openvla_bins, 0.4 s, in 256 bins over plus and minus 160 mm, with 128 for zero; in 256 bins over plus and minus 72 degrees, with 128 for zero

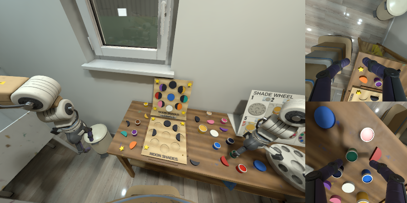R 446 258 525, 0 72 69, -90 30 -33, 57, tips 0 -37 146, 0 37 146. L -298 200 480, 0 73 69, -12 -68 72, 27, tips 0 22 146, 0 -21 147. Base. Camera 622, 0 -73 -69

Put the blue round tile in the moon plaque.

199 153 112 128 150 149 117 128 128 128 128 128 128 129 128 128 128 128 128 54 128 128 128 128 128 128 128 128 128
